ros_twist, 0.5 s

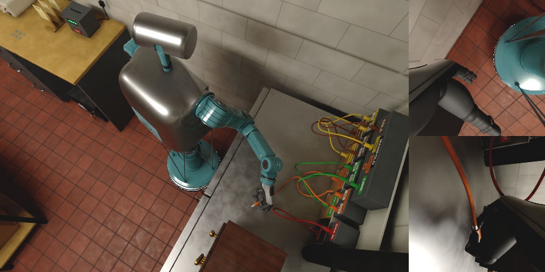R -60 -594 1097, -61 20 -77, -31 -95 0, 3, tips 18 33 106, 19 59 108, 7 44 67. L 93 230 657, -75 -4 -66, -65 -16 75, 96, tips 15 12 123, 21 -106 124, 4 -106 125. Base. Camera -298 -560 2282, 25 30 -92, 70 -71 -5

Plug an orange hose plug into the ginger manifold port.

right_twist: {linear: {x: -0.001, y: 0.006, z: 0.013}, angular: {x: 0.00, y: 0.00, z: 0.00}}
right_gripper: {position: 0.000}
right_thumb: {thumb_x: 0.000, thumb_y: 0.000, thumb_z: 0.000}
right_index: {index_x: 0.000, index_y: 0.000, index_z: 0.000}
right_middle: {middle_x: 0.000, middle_y: 0.002, middle_z: -0.008}
left_twist: {linear: {x: 0.000, y: 0.000, z: 0.000}, angular: {x: 0.00, y: 0.00, z: 0.00}}
left_gripper: {position: 0.096}
left_thumb: {thumb_x: 0.000, thumb_y: 0.000, thumb_z: 0.000}
left_index: {index_x: 0.000, index_y: 0.000, index_z: 0.000}
left_middle: {middle_x: 0.000, middle_y: 0.000, middle_z: 0.000}
cmd_vel: {linear: {x: 0.000, y: 0.000}, angular: {z: 0.000}}
